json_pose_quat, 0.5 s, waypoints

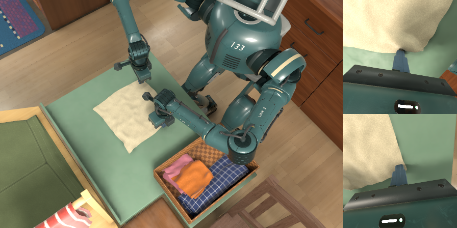R 368 -170 13, 0 1 -100, -17 -99 -1, 0. L 409 44 13, -1 -1 -100, -100 -1 1, 0. Base. Camera 734 437 1212, -28 -31 -91, -80 61 4
{"right": {"position": [0.368, -0.170, 0.013], "rotation": [0.003, -0.996, 0.085, -0.001], "gripper": 0.000}, "left": {"position": [0.409, 0.044, 0.013], "rotation": [0.005, 0.709, -0.705, 0.000], "gripper": 0.000}, "base": [0.000, 0.000, 0.000]}

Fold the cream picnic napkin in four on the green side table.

{"right": {"position": [0.368, -0.171, 0.010], "rotation": [0.002, -0.996, 0.086, 0.000]}, "left": {"position": [0.406, 0.054, 0.010], "rotation": [0.004, 0.710, -0.705, -0.002]}}
